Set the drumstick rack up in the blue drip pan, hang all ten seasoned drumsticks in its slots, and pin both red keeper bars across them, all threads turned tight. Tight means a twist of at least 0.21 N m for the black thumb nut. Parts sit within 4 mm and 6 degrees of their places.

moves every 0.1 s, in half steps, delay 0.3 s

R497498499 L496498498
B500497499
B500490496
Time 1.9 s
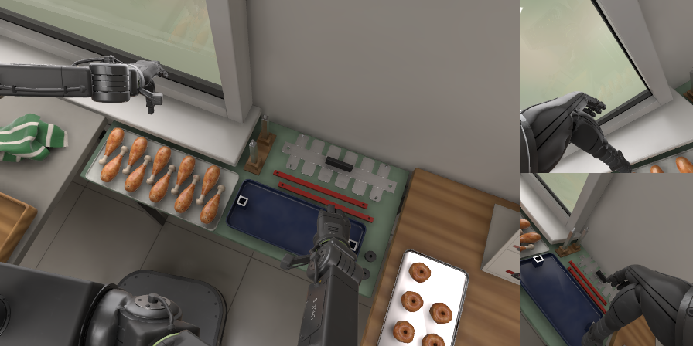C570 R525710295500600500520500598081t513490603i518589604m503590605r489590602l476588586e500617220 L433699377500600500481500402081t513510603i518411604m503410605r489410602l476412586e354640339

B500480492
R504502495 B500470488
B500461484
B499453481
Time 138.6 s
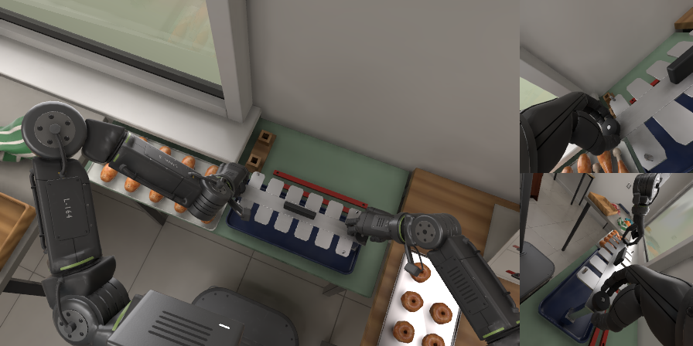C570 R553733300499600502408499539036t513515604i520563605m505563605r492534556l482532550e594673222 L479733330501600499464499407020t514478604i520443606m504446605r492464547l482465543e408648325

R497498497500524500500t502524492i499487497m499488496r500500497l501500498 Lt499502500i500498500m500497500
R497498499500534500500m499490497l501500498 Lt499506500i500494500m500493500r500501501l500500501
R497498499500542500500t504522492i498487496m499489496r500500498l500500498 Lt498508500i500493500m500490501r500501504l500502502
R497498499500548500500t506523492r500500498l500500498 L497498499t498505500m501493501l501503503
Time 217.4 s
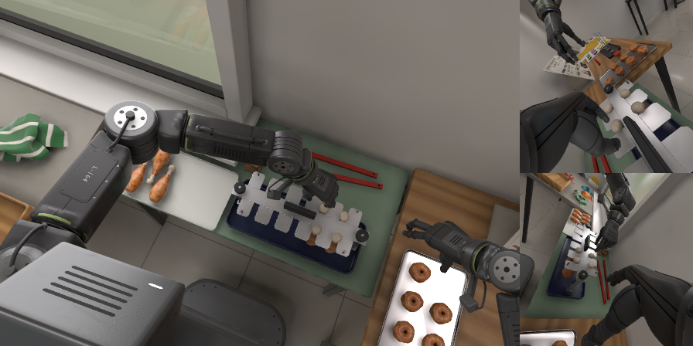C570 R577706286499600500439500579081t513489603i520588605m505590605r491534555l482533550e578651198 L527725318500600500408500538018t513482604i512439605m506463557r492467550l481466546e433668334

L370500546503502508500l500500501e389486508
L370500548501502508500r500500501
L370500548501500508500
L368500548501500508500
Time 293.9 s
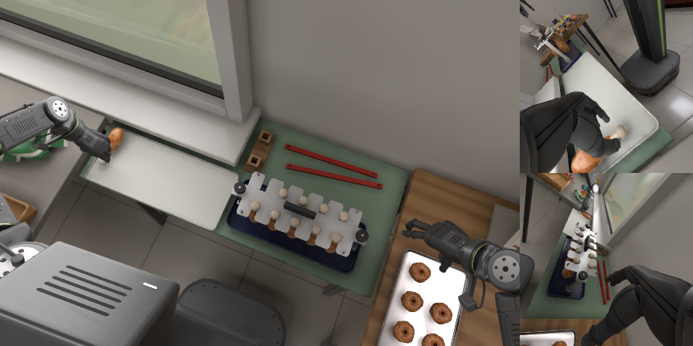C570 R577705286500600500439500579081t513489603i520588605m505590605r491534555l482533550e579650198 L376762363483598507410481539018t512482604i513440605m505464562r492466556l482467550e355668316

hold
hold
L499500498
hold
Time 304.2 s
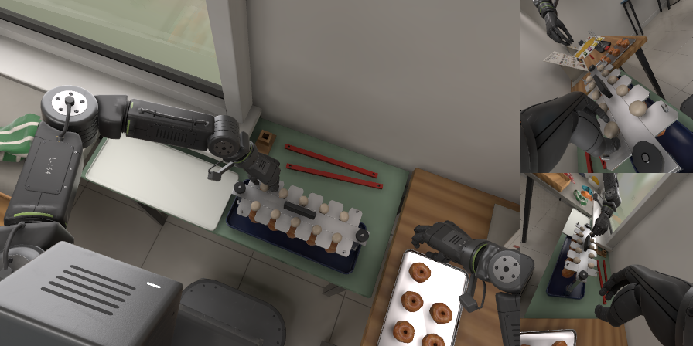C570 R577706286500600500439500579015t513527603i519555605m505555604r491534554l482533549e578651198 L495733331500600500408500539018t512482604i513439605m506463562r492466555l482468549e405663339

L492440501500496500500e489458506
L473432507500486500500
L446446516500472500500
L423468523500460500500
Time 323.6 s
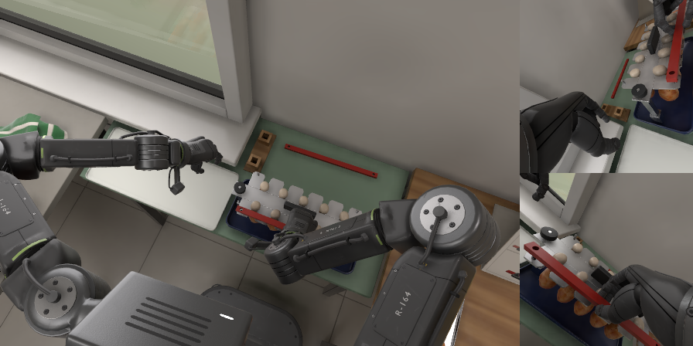C570 R511729302498600501539500592010t512528605i520550606m505551605r491536547l482535543e561637281 L461727341501600500415500447018t512482604i513439605m506463562r492466556l482467550e372659314

hold
hold
hold
hold
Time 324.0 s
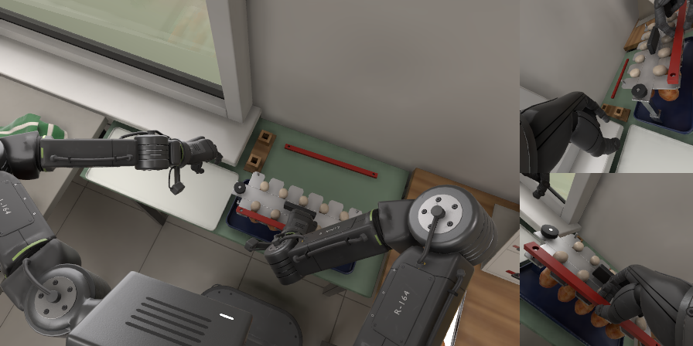C570 R511731302498600501539500592010t512528605i520550606m505551605r491536547l482535543e561638282 L461727341501600500415500447018t512482604i513439605m506463562r492466556l482467550e372659314

hold
Rt501505499i500497499m500498499
R501500496t501500500i500499500m500499500
Rt500499500i500501500m500501500
R500498494t500499500i500502500m500502500
Rt500498500i500503500m500503500
Rt500497500i500505500m500504500r500500501l500500501
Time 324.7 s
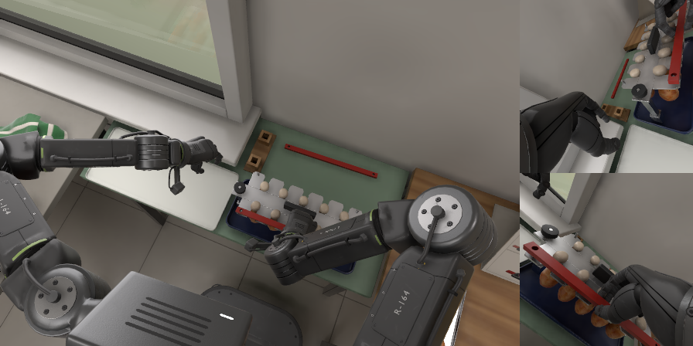C570 R511731302498600501539500592012t513527605i520551606m505551605r491536547l482535543e561638282 L461727341501600500415500447018t512482604i513439605m506463562r492466556l482467550e372659314

Ri500503500m500502500r500498503l500499503
Rr500498505
Rr500499503l501499504
Rl501499503
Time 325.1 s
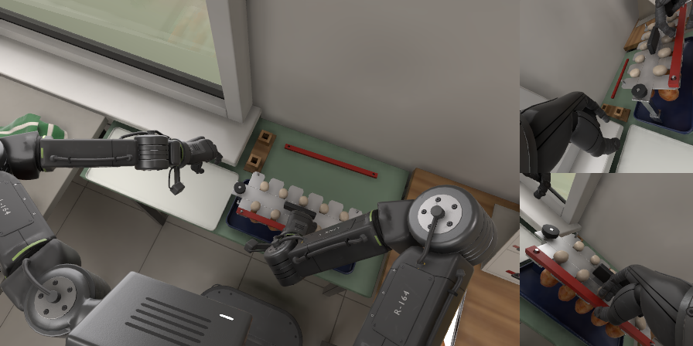C570 R511730301498600501539500592018t512524605i520555606m505555605r491536548l482535543e560638282 L461727341501600500415500447018t512482604i513439605m506463562r492466556l482467550e372659314

R499486496t500497500i500503500m500503500r500500502l501499503
R498460494r500499503e501464489
R508444510e511444477
R525446542498498501500r500500502l500500501e522442465
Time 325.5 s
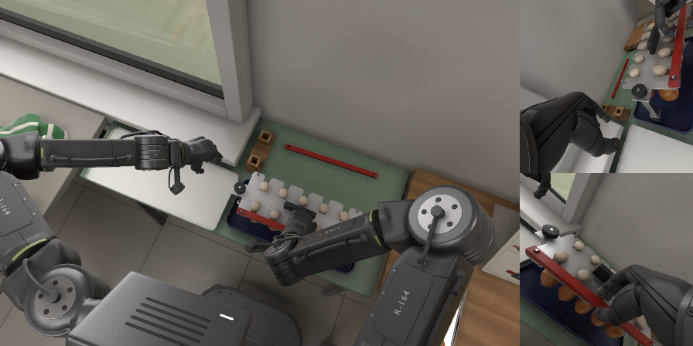C570 R511730302498600501539500592019t512524605i520555606m505555605r491534551l482533547e561638282 L461727341501600500415500447018t512482604i513439605m506463562r492466556l482467550e372659314

R543462578496496499500
R555478608494494500500e547494463
R562490621494494500500e557530468
R567498625494496500500e556560477
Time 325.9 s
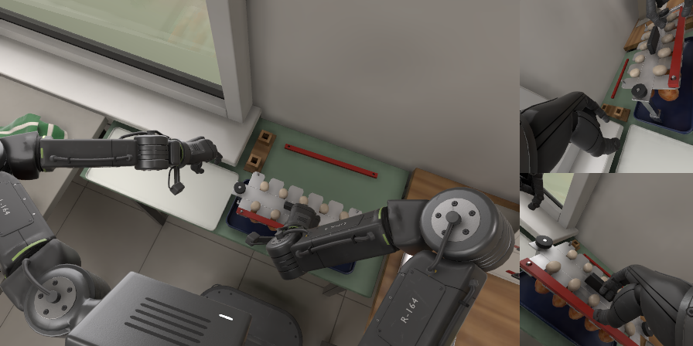C570 R513723305498600500538501592025t512521605i520558606m505558605r491533555l482533549e562631279 L461727341501600500415501447018t512482604i513439605m506463562r492466556l482467550e372659314

R569508622496496499500
R570516620
R567524619
R566530619
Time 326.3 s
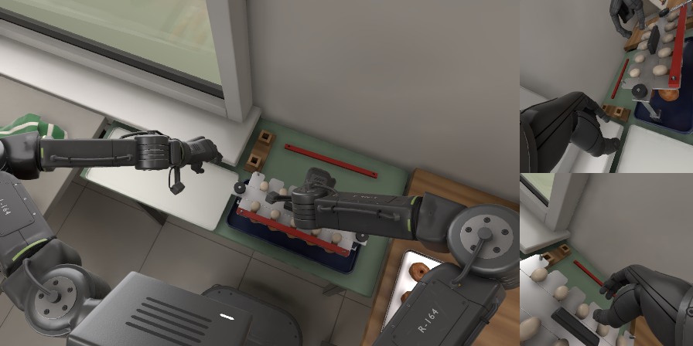C570 R521721323498600496536504593025t512521605i520558606m505558605r491534555l482533550e570633274 L461727342501600500415500447018t512482604i513439605m506463562r492466556l482467550e372659314

R566536619e480564528
R566544615
R559564600
R547590577
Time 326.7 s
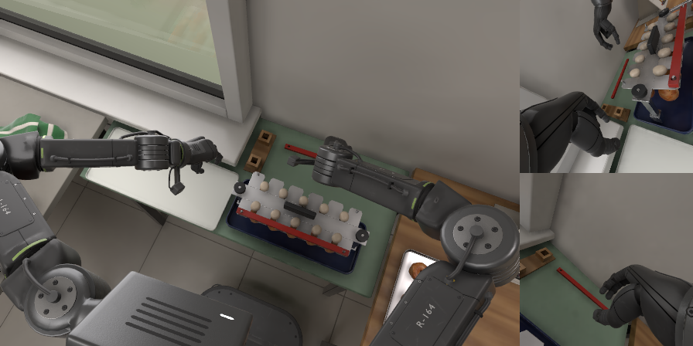C570 R534725346498600494534506594025t512521605i520558606m505558605r491534555l482533550e570641275 L461727341501600500415500447018t512482604i513439605m506463562r492466556l482467550e372659314

R529614549
R513630521e458614514
R503632501e463618502
R499624492e463612496
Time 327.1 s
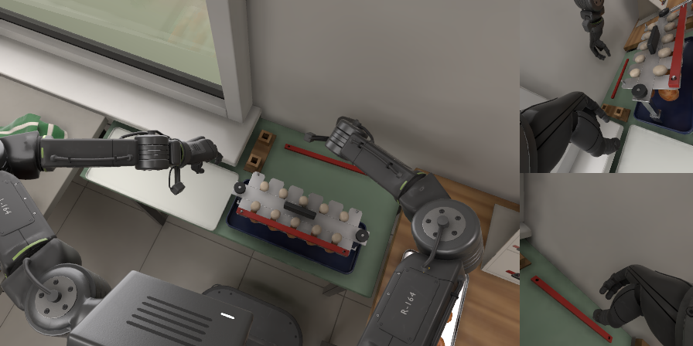C570 R543736362498600494534506594025t512521605i520558606m505558605r491534555l482533550e565653281 L461727341501600500415500447018t512482604i513439605m506463562r492466556l482467550e371659314

R499596490
R499558490
hold
hold
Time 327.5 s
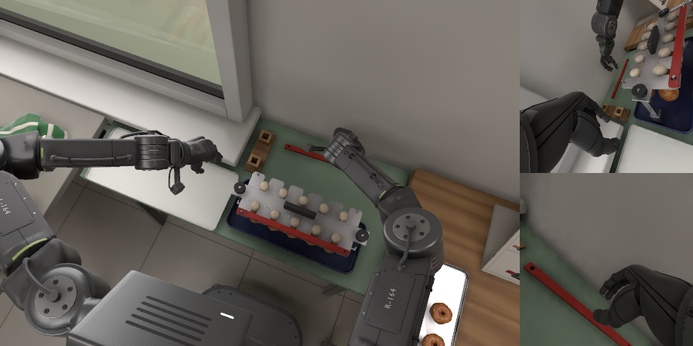C570 R544757364498600494534506594025t512521605i520558606m505558605r491534555l482533550e559671282 L461727341501600500415500447018t512482604i513439605m506463562r492466556l482467550e371659313

R499502496
hold
hold
hold
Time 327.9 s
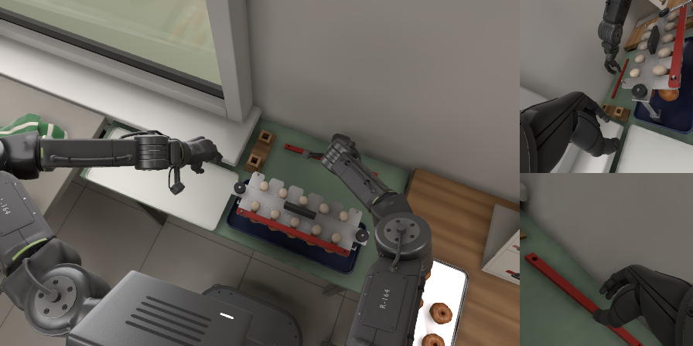C570 R544762363498600495534505594025t512521605i520558606m505558605r491534555l482533550e556677282 L461727341501600500415500447018t512482604i513439605m506463562r492466556l482467550e371659313

R501518497
R501538496
R501548496
R499544496501500502500
R499528498
